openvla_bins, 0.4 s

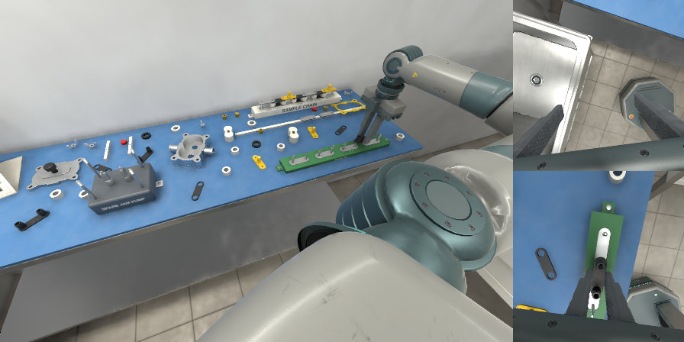R 390 -122 748, 0 65 76, 33 72 -61, 22. L -618 246 98, 0 65 76, 72 -53 45, 128. Base. Head -44 49. Camera 542, 0 -65 -76

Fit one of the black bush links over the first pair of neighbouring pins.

128 133 134 128 128 128 0 128 128 128 128 128 128 255 128 128 128 128 128
